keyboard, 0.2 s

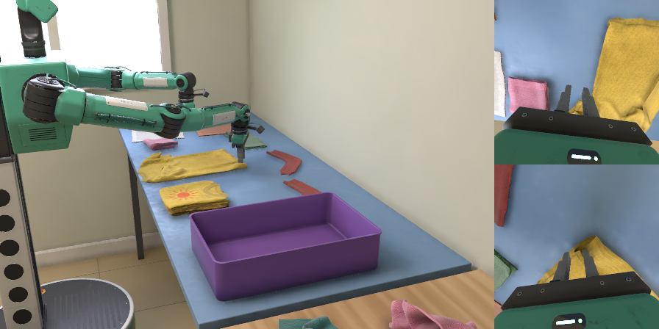R -36 707 2029, 3 99 17, -21 17 -96, 25. L -271 627 2205, 0 100 0, 33 0 -94, 22. Base. Camera 740, -1 34 94, 100 2 0

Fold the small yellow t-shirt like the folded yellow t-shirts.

R> d1 r1 w2 i1
